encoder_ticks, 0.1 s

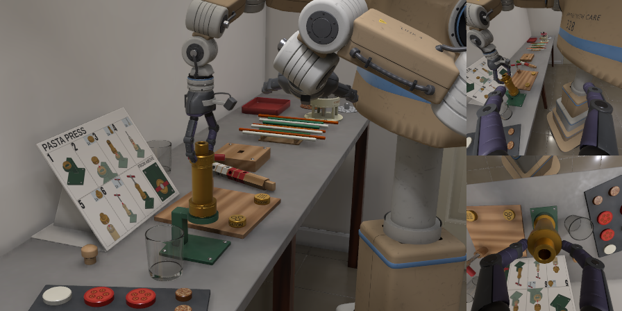R joints 99 13 -113 74 -72 14 103, 454 -178 1150, 0 0 -100, 66 76 0, 51, tips 0 -34 146, 0 34 147. L joints 71 52 -49 97 -82 52 123, 321 173 1359, -33 -87 -38, -93 37 -6, 126, tips 0 75 146, 0 -74 147. Torso joints 758. Base. Camera 662 1151 1583, -20 -93 -31, -98 21 0
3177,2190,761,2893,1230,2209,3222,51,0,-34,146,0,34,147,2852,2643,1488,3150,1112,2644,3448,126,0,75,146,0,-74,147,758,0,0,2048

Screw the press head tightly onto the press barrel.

3175,2188,765,2887,1225,2209,3525,37,0,-17,142,0,10,141,2853,2643,1489,3150,1111,2644,3449,126,0,75,146,0,-74,147,758,0,0,2048
